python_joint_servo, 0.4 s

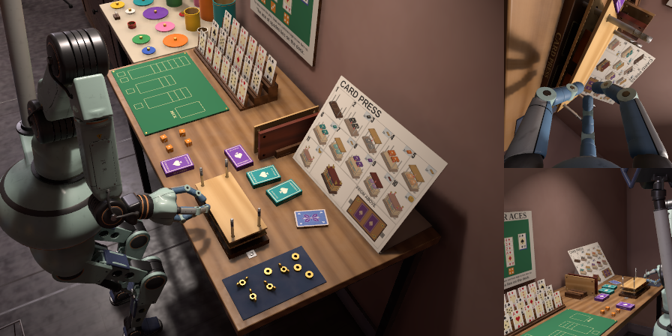R joints 82 31 135 -86 -73 17, 231 -342 108, 90 0 -44, 44 -4 90, 15, tips 0 -16 146, 13 8 147, -14 8 147. Torso joints 227. Base. Camera -27 -1146 1079, 32 63 -71, 89 -45 0
arm.servo_j([1.439, 0.541, 2.362, -1.508, -1.266, 0.288])
arm.gripper.move(0.015)
arm.move_thumb(0.000, -0.016, 0.146)
arm.move_index(0.013, 0.008, 0.147)
arm.move_middle(-0.014, 0.008, 0.147)
torso.move(0.227)
base.move(0.000, 0.000, 0.000)

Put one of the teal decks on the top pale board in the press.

arm.servo_j([1.307, 0.337, 2.485, -1.262, -1.012, 0.386])
arm.gripper.move(0.094)
arm.move_thumb(0.000, -0.055, 0.147)
arm.move_index(0.048, 0.027, 0.147)
arm.move_middle(-0.048, 0.027, 0.147)
